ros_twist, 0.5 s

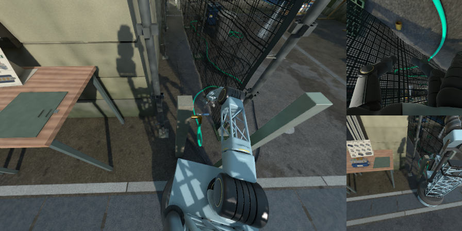R 1012 2 276, 46 -21 -86, 52 85 7, 37, tips 0 -31 176, 30 124 157, 0 29 178, -30 125 157. Base. Camera 11 220 1348, 56 13 -82, 23 -97 0

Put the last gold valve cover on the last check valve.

twist: {linear: {x: -0.001, y: 0.000, z: -0.111}, angular: {x: 0.00, y: 0.00, z: 0.00}}
gripper: {position: 0.037}
thumb: {thumb_x: 0.000, thumb_y: 0.000, thumb_z: 0.000}
index: {index_x: 0.000, index_y: 0.000, index_z: 0.000}
middle: {middle_x: 0.000, middle_y: 0.000, middle_z: 0.000}
ring: {ring_x: 0.000, ring_y: 0.000, ring_z: 0.000}
cmd_vel: {linear: {x: 0.000, y: 0.000}, angular: {z: 0.000}}
